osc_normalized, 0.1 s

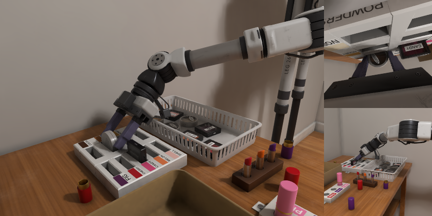R 949 -320 45, 73 -11 -67, 15 99 0, 56. Camera 1246 111 316, -69 -63 -36, -66 75 -3

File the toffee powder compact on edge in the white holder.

[0.000, 0.000, 0.000, -0.008, 0.008, -0.002, -0.21]
